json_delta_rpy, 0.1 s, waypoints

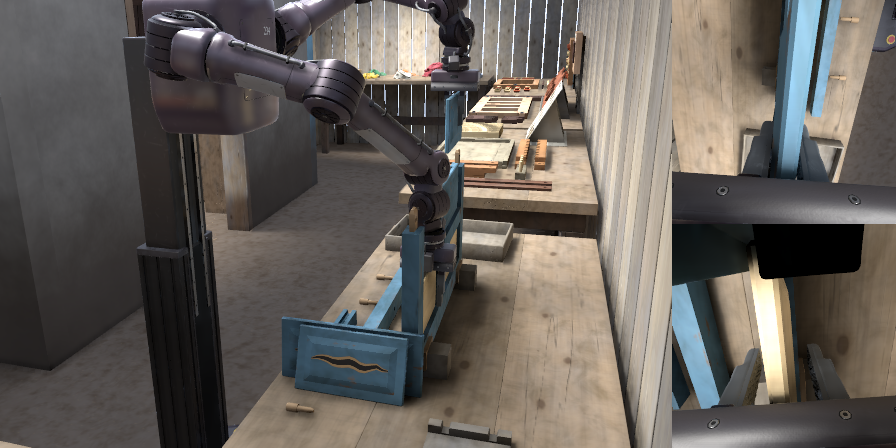R 501 -10 119, 0 -1 -100, 100 0 0, 42. L 499 333 447, 0 0 -100, -100 0 0, 18. Base. Camera 725 -1276 692, -30 90 -30, 95 31 -3

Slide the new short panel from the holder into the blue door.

{"right": {"position": {"x": 0.0, "y": 0.0, "z": 20.0}, "rotation": {"roll": 0.4, "pitch": 0.0, "yaw": 0.1}}, "left": {"position": {"x": -0.1, "y": -0.5, "z": 0.3}, "rotation": {"roll": 0.1, "pitch": 0.1, "yaw": 0.1}, "grip": 0.00}, "base": {"forward": -0.2, "left": 0.7, "turn_left": 0.0}}
